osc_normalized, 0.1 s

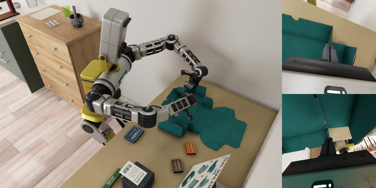R 381 -3 74, -59 13 -80, -21 -98 -1, 2. L 431 231 75, -44 9 -89, 21 98 0, 2. Base. Camera 568 -917 1082, -27 69 -68, 94 33 -3

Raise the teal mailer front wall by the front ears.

[0.042, -0.009, -0.032, 0.002, 0.005, -0.006, 1.00, 0.039, -0.010, -0.035, -0.001, 0.004, -0.002, 1.00, 0.000, 0.000, 0.000]
